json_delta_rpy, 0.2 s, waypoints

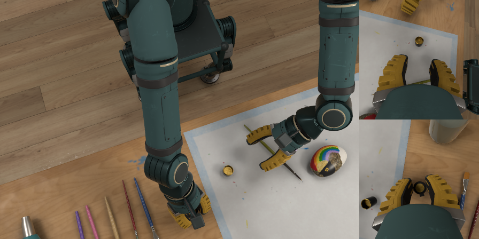R 756 -193 31, 48 15 -87, 30 -95 0, 28. L 678 3 61, 6 -71 -71, -100 -9 0, 46. Camera 793 -246 911, -29 11 -95, 34 94 0

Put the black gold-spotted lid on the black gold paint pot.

{"right": {"position": {"x": -1.1, "y": 1.0, "z": 12.7}, "rotation": {"roll": 0.0, "pitch": 0.0, "yaw": 4.5}, "grip": 0.29}, "left": {"position": {"x": 0.7, "y": -1.2, "z": -1.0}, "grip": 0.51}}
